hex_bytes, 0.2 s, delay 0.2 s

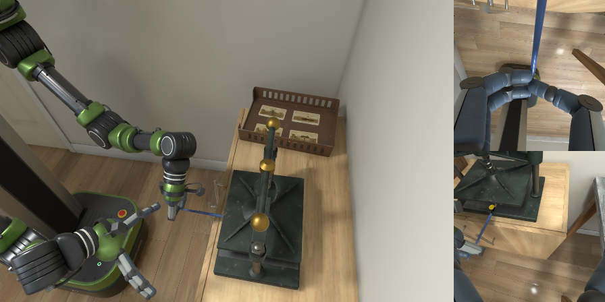R -195 662 266, 81 58 6, 7 0 -100, 126, tips 0 -103 127, 12 102 129, -12 102 129. L -196 810 447, -10 100 2, -18 0 -98, 0, tips 0 7 128, 12 -5 131, -12 -5 131. Camera 848, -4 77 64, 100 5 0

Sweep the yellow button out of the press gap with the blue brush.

8008008008008008000008008008008008008008008008008066C180A800800800FFF800800800800800800800800800
